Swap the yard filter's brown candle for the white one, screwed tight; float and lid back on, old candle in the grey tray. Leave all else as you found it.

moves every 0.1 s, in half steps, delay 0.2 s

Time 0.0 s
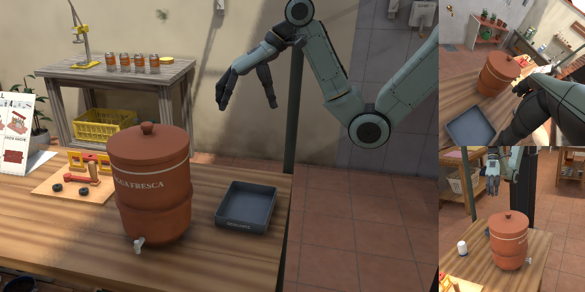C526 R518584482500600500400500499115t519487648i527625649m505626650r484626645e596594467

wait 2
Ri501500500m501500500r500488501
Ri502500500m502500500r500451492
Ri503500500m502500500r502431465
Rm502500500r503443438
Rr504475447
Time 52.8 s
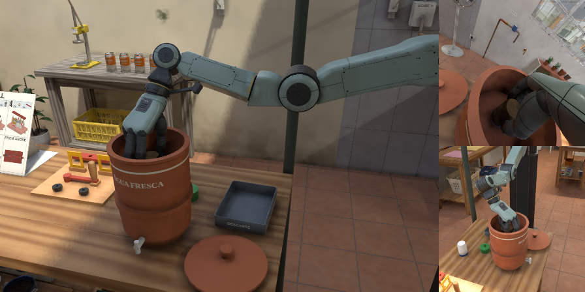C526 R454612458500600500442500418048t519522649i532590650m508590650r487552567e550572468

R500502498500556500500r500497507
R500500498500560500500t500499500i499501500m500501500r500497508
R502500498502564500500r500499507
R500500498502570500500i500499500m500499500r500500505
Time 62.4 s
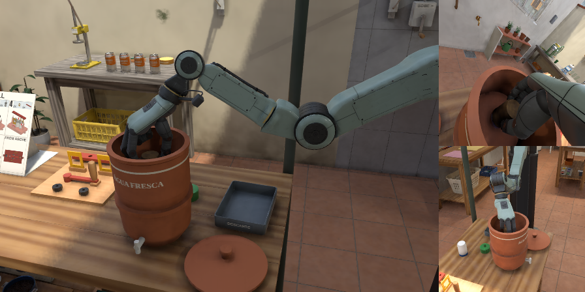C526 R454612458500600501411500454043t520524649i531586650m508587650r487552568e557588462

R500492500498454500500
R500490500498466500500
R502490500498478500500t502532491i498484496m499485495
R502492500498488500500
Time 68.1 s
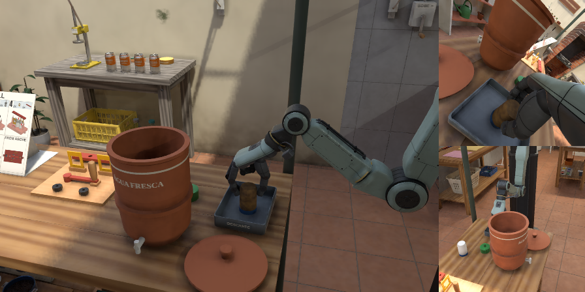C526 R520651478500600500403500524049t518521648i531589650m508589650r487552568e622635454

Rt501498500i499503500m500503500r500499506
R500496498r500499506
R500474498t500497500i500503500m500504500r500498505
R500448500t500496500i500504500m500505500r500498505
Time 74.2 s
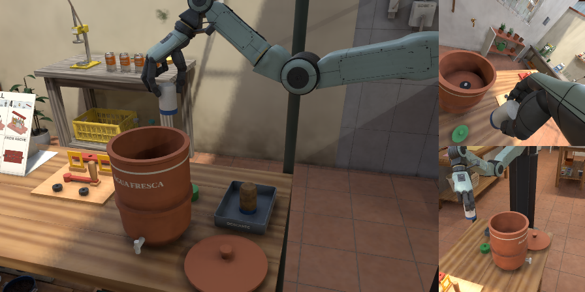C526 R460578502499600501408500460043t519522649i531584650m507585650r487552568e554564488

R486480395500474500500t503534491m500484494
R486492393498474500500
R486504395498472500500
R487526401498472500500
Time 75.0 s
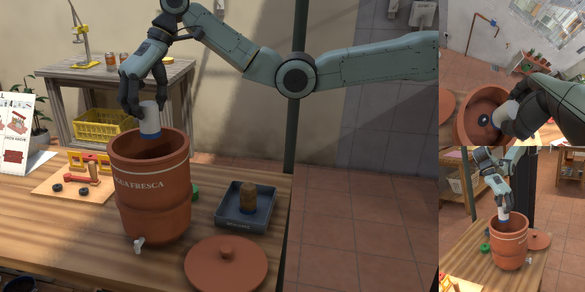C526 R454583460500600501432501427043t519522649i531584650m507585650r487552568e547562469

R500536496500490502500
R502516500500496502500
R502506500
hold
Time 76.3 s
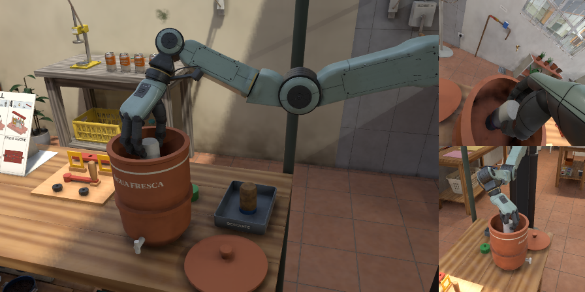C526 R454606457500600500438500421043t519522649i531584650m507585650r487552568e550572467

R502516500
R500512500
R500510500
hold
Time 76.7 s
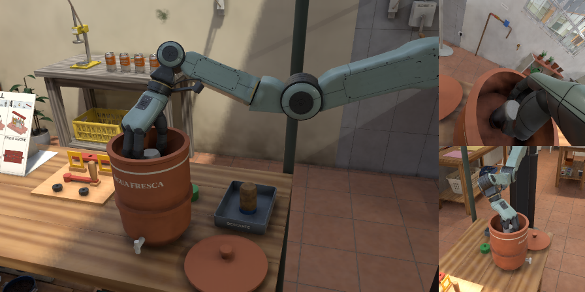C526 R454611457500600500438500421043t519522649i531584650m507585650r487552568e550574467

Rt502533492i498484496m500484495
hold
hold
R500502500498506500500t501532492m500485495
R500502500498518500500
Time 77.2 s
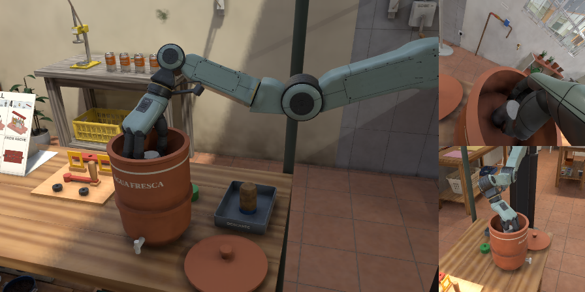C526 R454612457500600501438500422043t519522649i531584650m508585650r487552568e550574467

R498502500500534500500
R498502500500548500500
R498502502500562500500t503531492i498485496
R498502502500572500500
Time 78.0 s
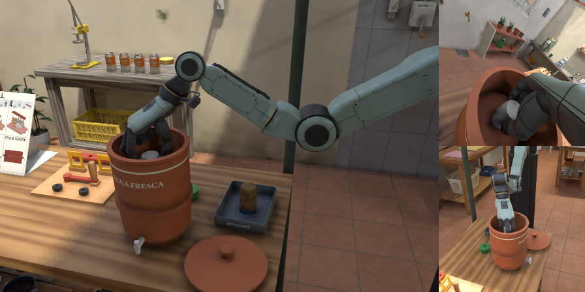C526 R454612457500600500400500491043t518522648i531584650m508585650r487552568e559593457

R500504502502578500500t500500499i500501500m500501500
R500504502502578500500t500501500i499500500m500499500
R500502502502578498500i500499500m500499500
R500500500502578498500t503510500i499495499m500496499r500497511
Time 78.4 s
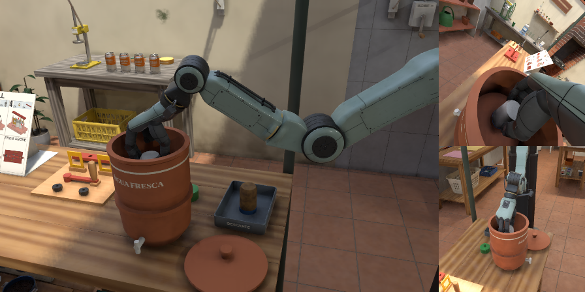C526 R453612458499600499413500549047t517520648i531585650m508586650r487552568e559594447

R500500500502578498500t504520497i499490498m500492497r500497508
R500500500502572500500t504526495i498487497m500488496r500499502
R500500500502564500500t503522496i498489498m500490497
R500498500502552498500t503519497i499491498m500492498r500500497
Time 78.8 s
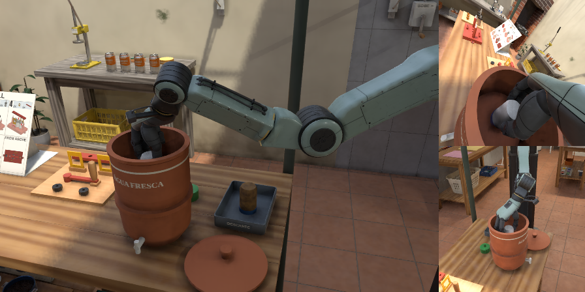C526 R454612458500600499454501589043t517522649i531584650m508585650r487549575e553583440

R498498500502542498500t503515498i499493498m500493498r500500498
R500500500500530500500t501506499i500497499m500497499r500500499
R500498500500518500500t501500500i500501500m500500499r500500501
Rm500501500r500500502
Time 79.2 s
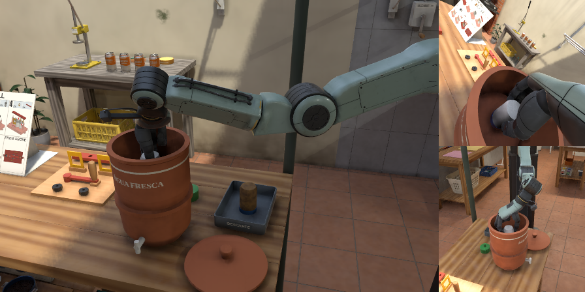C526 R454613458500600500485500599044t517521649i531584650m508586650r487549572e547569437

R500500498500496500500t501500500i500501500
R500500498500480500500t501500500m500501500
R500500500500464500500t500498500i500502500m500502500
R500500500500452500500t500495500i499506500m500506500r500500501
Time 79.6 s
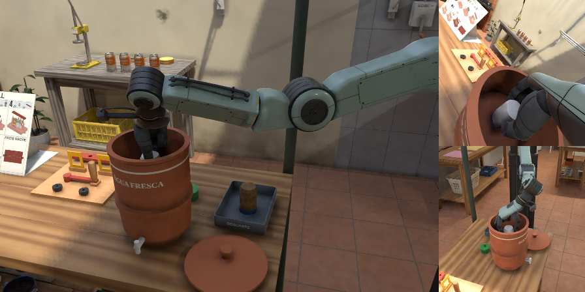C526 R454612458500600500482500598048t517520649i532586650m508587650r487549573e548571437

R502500500500446500500t501496500i499508500m500506500r500499504
R500500500500442500500t502499500i499505500m500504500r500499505
R500502502500436500500t502502500m500501500
R502502500500430500500t501503500r500500502
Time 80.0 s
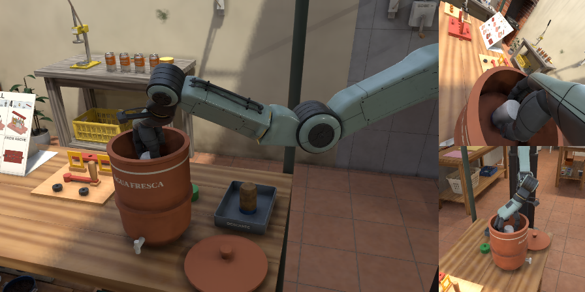C526 R454612458500600500444500583058t518516649i531594650m508594650r487548577e554586441

R502502500500426500500
R500500500498422500500r500500501
R500500502498420500500
R500500502498422500500
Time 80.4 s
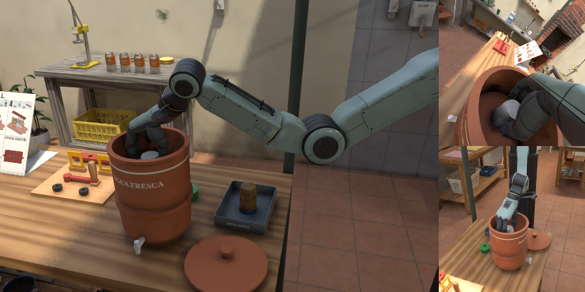C526 R454612458500600501408500539056t519519649i530594650m508594650r487548579e559594448

R500500500498422500500
R500500500496424500500
R500500502496426500500
R500500502498426500500
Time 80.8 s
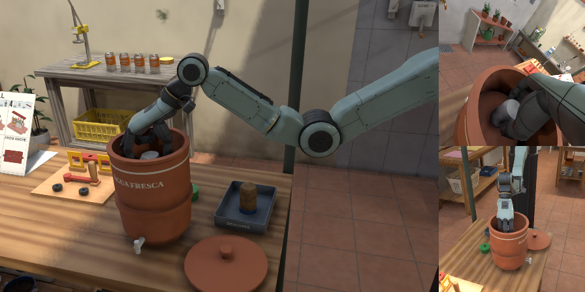C526 R454612458500600501402500480056t519519649i530594650m508594650r487548580e559593458

R500498500498430500500
R502498500498436500500
R502500500498444498500t500502500i500497500m500497500
R500500500498454498500t500505500i500495500m500495500
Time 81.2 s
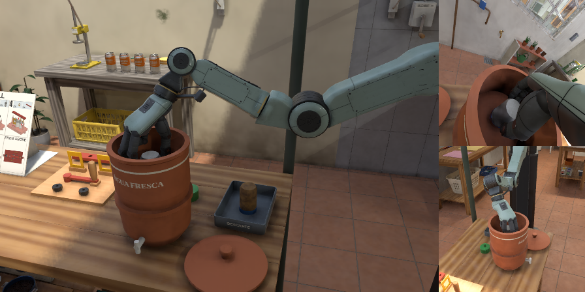C526 R454612458499600501426500432055t519519649i530594650m508594650r487548580e553581465

R500498500498464500500i500495500m500495500
R502498498498476500500t500504500i500495500m500495500
R502498498498488500500t500505499i500497499m500498499
R502498500500496500500t502520496i499491498m499492497r500501497
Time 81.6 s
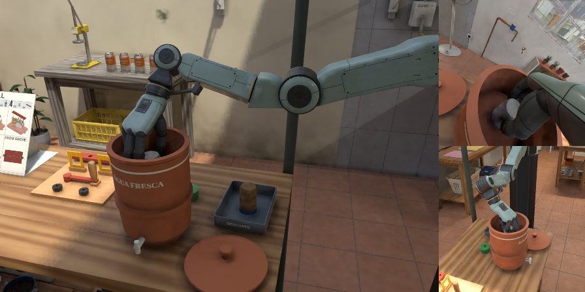C526 R454612458500600500448500414047t519522649i530589650m508588650r487548580e548568468

Rt503534491i499485497m499485495r500500496
Rt503537489i498482496m499483494
Rt503537489i498480495m500482494r500500497
Rt503534490i498481496m500483495r500500497
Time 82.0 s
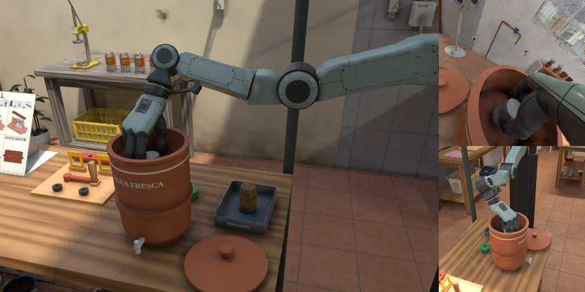C526 R454613458500600500450500413043t519525648i531587650m507587649r487548576e548567468

Rt503531492i499483497m500484496r500500497
R500498498t502527493i499486497m500487496r500501497
R500496498t502522495i499489498m500490497r500501497
Rt501517497i499492498m500492498r500501497
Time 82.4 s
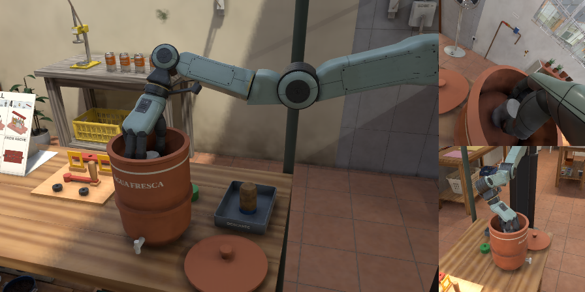C526 R454612458500600500450500414043t519524649i531587650m508587650r487549572e548567468

Rt501513498i499494499m500494498r500501497
Rt501510499i499495499m500496499
Rt501511498m500495499r500501498
R500498500500504500500t501514498i499494499r499501499
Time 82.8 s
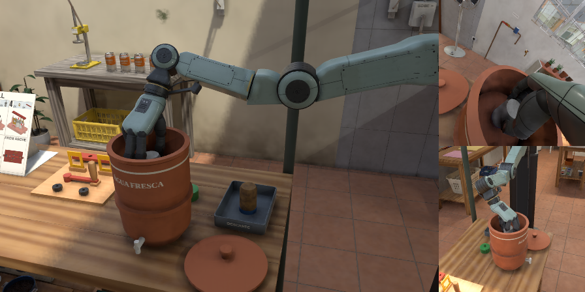C526 R454612458500600500450500414045t519523649i531587650m508587650r487550568e548567468

R500498500500512500500t501516497i499493499m500494498
R500498500500526500500t502517497i499492499m500493498r500501500
R500498500500540500500
R500498500500550500500
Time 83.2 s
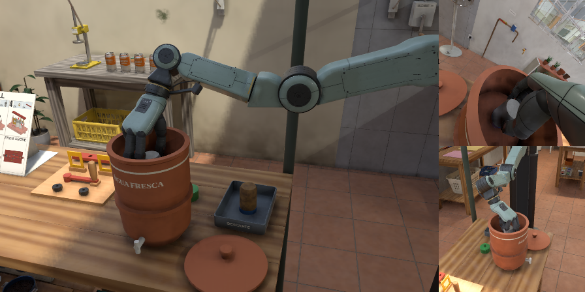C526 R454612458500600500441500419044t519523649i531587650m508587650r486551567e550573468

R500498498500560500500t501516497
R500498498500566500500t501515497i499493498m500494498
R500498500500572500500
R500498500502576500500t502514498
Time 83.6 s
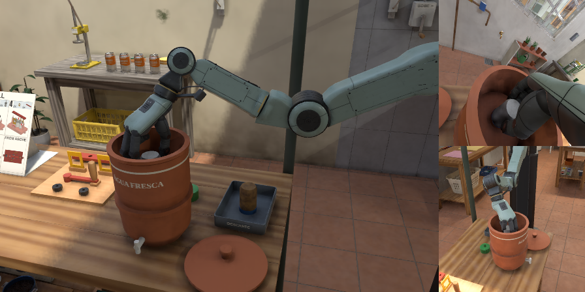C526 R454612458500600500412500453044t519523649i531587650m508587650r486552567e556588463

R500498498502576500500t502517497i499492499m500493498
R500498498502576500500t503520496i498490498m500491497
R500498498502578500500t503521496
R500498498502580500500
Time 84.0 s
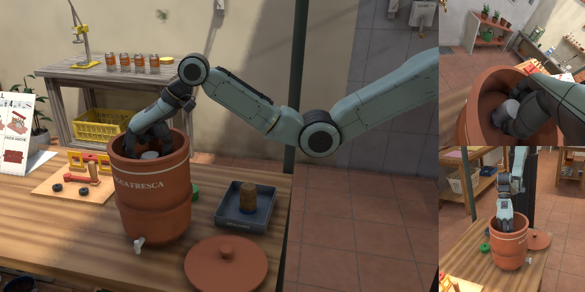C526 R454612458500600499400500510044t519523649i531587650m508587650r486552567e560595454

R500498498502580498500t503520496m500492498
R500498498502578498500
R500498498502578500500
R500498500502576498500
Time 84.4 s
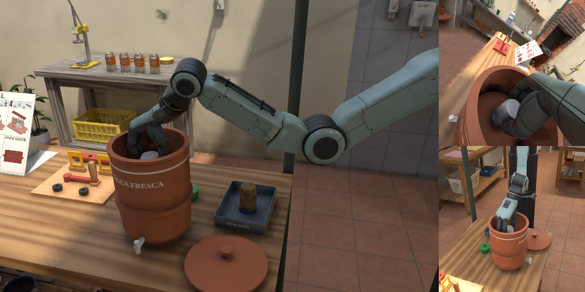C526 R454613458500600499424500565044t519523649i530587650m508587650r486552567e558592444

R500498500502568498500
R500498498502560498500
R500498498500550498500
R500498500500538498500t502514498i499493499m500494499
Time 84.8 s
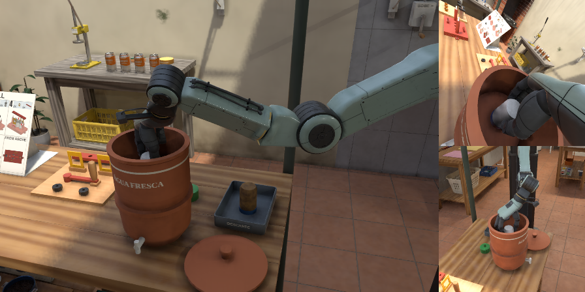C526 R454613458499600500468500595044t519524649i530587650m508587650r486552567e551579438

R500498500500524498500t501504500i500498500m500498500
R500498500500514500500t500499500i500501500m500501500
R500498500500504500500
R500498498500490500500i500501500m500501500
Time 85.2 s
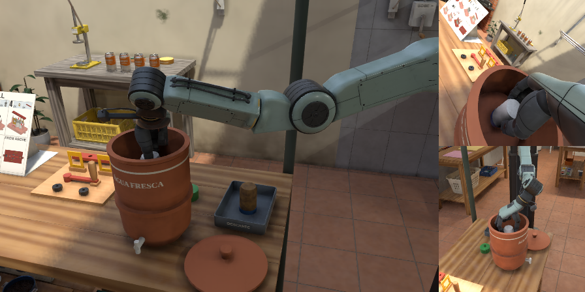C526 R454612458500600500489500599046t518522649i531588650m508588650r486552567e547568437

R500500498500474500500t501500500i500501500m500501500
R500500500500460500500t500497500i500503500m500503500
R500500500500448500500t500496500i500505500m500504500
R502502500500440500500i500503500
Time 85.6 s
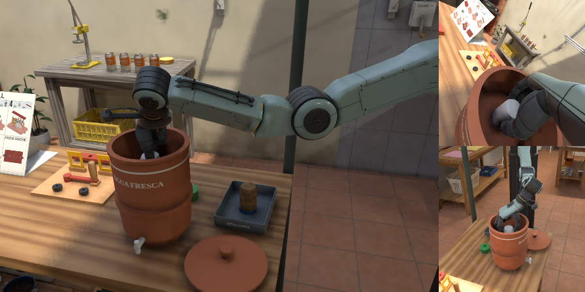C526 R454612457500600500471500596050t519521649i531590650m508590650r486552567e550577438

R502502502500438500500t501499500r500498505
R500500502500432500500r500497508
R500500500500426500500t500501500r500497508
R500502502500424500500t500501500r500499506
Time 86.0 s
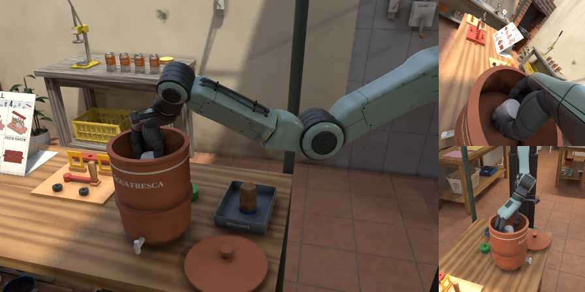C526 R454612457500600500429500570055t519518649i531593650m508593650r487550572e557590443

R500500502498422500500r500500504
R500500502498420500500
R500500502498422500500
R500500500498424500500r500500501
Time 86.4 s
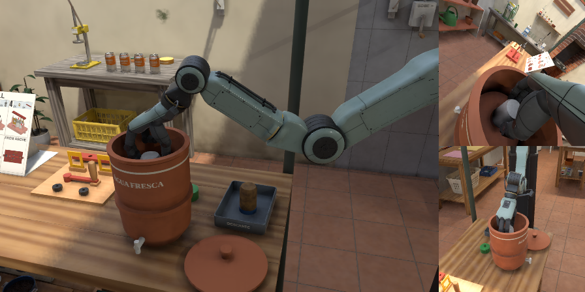C526 R454612458500600501401500517055t519519649i531593650m508593650r486549579e560595452

R500500500498424500500
R500500502496426500500
R500500502496428498500
R500500502498432498500
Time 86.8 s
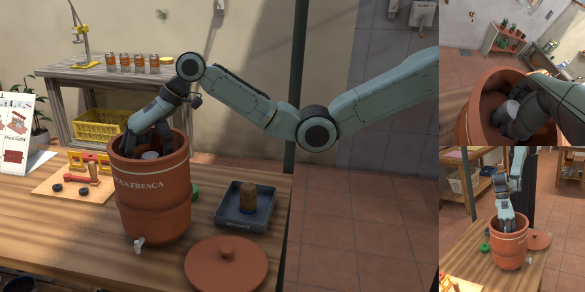C526 R454612457500600501408500460055t519519649i531593650m508593650r486549580e557590461

R500500500498438500500t500501500i500499500m500499500
R502500500498450500500t500504500i500495500m500495500
R500498500498460500500t500505500i500495500m500494500
R500498500498470498500t500505500i500494500m501494500
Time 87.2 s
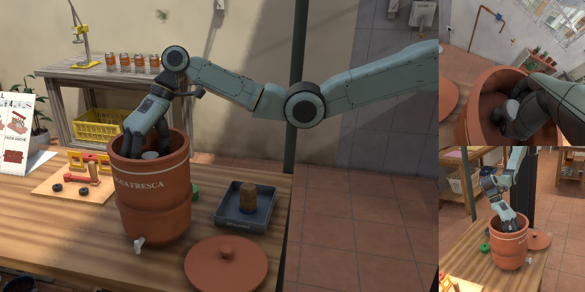C526 R454612458499600501437500422052t519520649i531591650m508591650r486549580e551576467

R500498500500482500500t500502499i500499499m500499499
R500498500500492500500t501517497i499492498m500492497r500500498
Rt502531492i498486497m499486495r500500496
Rt503538489i498482496m499483494
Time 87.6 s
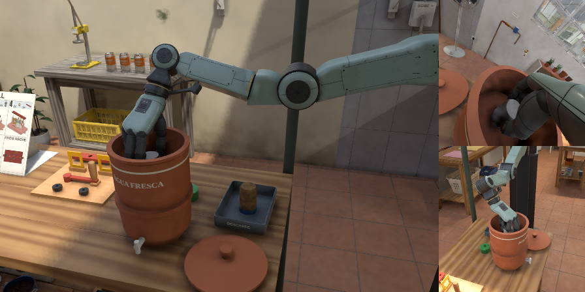C526 R454612458500600500450500413045t520523648i531588650m508587650r486549579e548567468

Rt502536489r500500497
Rt502534490r500500497
R500498498500506500500t502531492i499484497m500485496r500500497
R500498500500514500500t501527493i499486497m501487496r500501497
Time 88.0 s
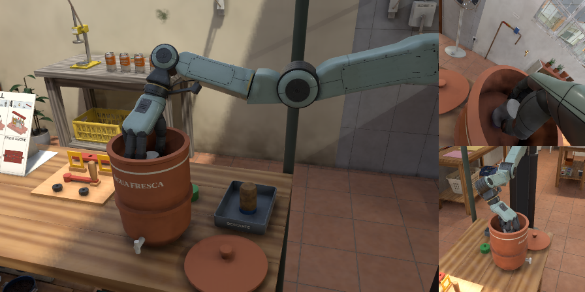C526 R454612458500600500450500413043t520524648i531587650m507586649r487549574e548566468

R500498500500526500500t501523495i499488498m501489497r500501497
R500498498500538500500t501518496i499491498m500491497r500501497
R500498498500550500500t501514498i499493499m499493498r500501497
R500500500500560500500t501513498i499494499m500494498r500501497
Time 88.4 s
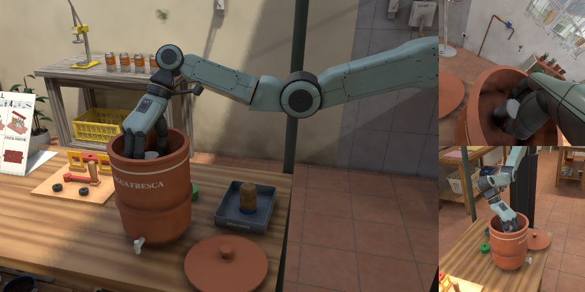C526 R454612458500600500434500425044t519524649i531587650m508587650r486550570e551577467

R500500500502566500500t501514498i499493499m500493498r500501498
R500500500502572500500t502517497r500501499
R500500498500576500500t502518497i498491499m499491498
R500500500500576500500
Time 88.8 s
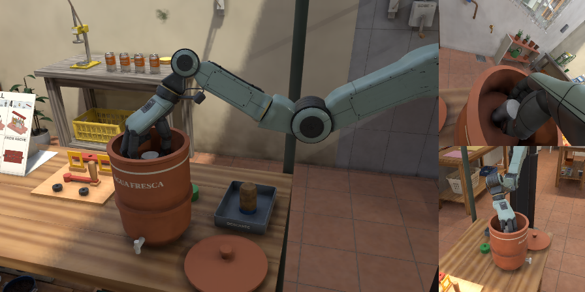C526 R454612458500600500406500466044t519523649i531587650m508587650r486551568e558591461

R500500500502576500500
R500500498502578500500t502516497i499492498m500493498
R500500498502578498500t502515497i499493498
R500500498502580498500t502514498m500494498
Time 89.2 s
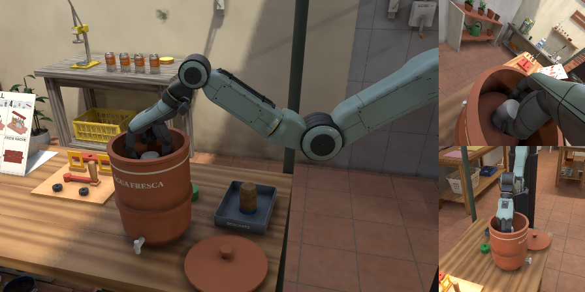C526 R454612458499600499403499525044t519523649i531587650m507587650r486552567e561596451

R500500498502580498500t502515498
R500500498502578498500t502518497i499492499m500492498
R500500500502574498500t503520496i499490498m500491497
R500500500502568498500
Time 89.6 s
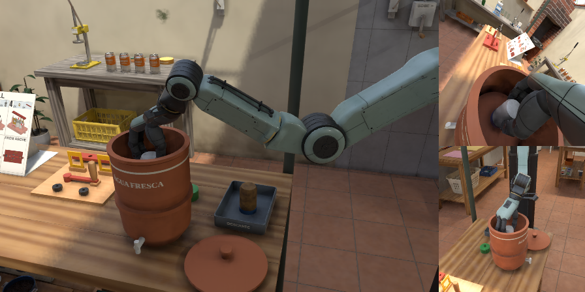C526 R454612458499600499435500576044t519523649i531587650m508587650r486552567e556589442

R500500498502560498500t503519496i499491498
R500500498500550498500m500492498
R500498498500538498500t502513498i499494499m500494499
R500498498500524498500t501504500i500498500m500498500
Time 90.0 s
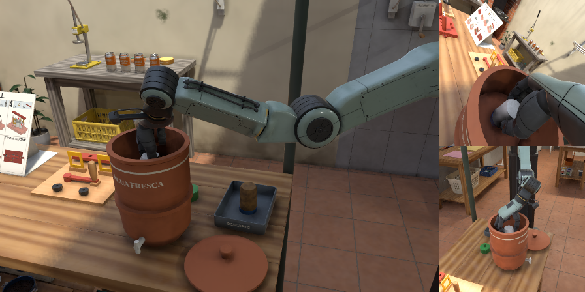C526 R454613458499600500476500597044t519524649i531587650m508587650r486552567e549575438

R500498498500514498500t500499500i500501500m500500499
R500500498500504500500m500500499
R500500500500490500500t500499500m500500499
R500500500500474500500i500501500m500501500
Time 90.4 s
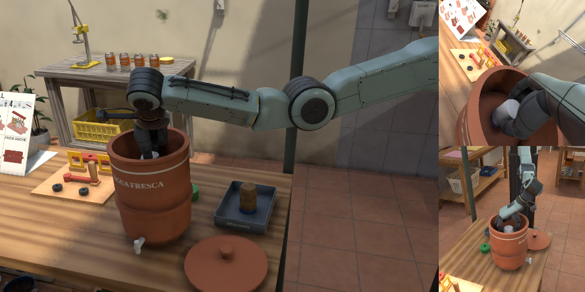C526 R454612458500600500489500599047t519522649i531589650m508589650r486552567e546567437

R500500500500460500500t500497500i500503500m500503500
R502502500500448500500t500495500i500504500m500504500
R502500500500440500500t500497500
R500500500500436500500t500499500r500498505
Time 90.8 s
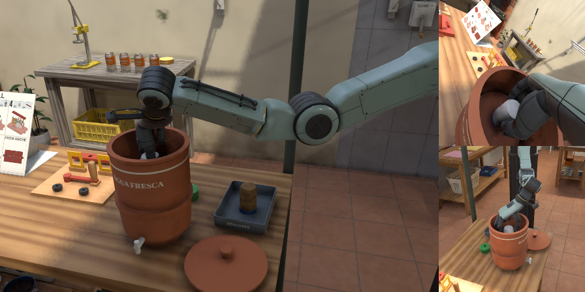C526 R454612457500600500461500592053t519519649i531592650m507592650r486552567e552581439

R500500502500432500500t500501500r500499506
R500502502500428500500m501500500r500499506
R500502502498424500500r500499506
R500500500498422500500r500499506
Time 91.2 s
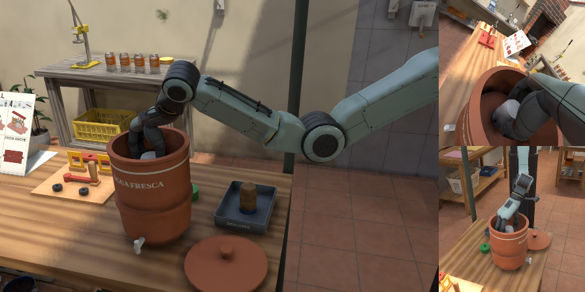C526 R454612457500600501420500559055t519518649i531593650m508593650r486550573e558593445

R500500502498420500500r500499504
R500500502498422500500
R500500502498424500500
R500500502498424500500r500500501
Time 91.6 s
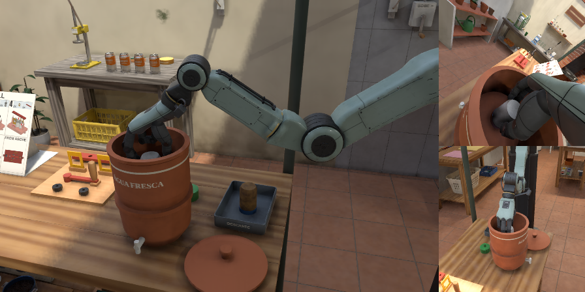C526 R454612457500600501400500502055t519519649i531593650m508593650r487549579e560595454

R500500502498426500500
R502500500496428498500
R500500500496432498500
R500500502498438500500t500501500i500499500
